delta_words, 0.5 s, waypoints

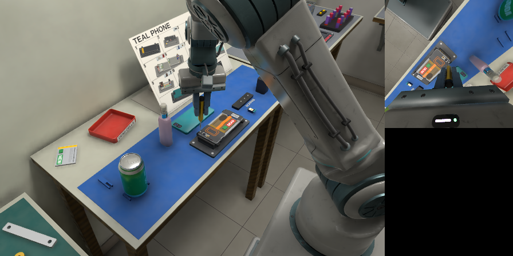R 24 501 633, 0 100 -1, -98 0 -18, 14. Base. Camera 1359, 0 67 75, 100 0 0

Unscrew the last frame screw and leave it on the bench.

R down 5 tipaway 0 close 14 B500500500
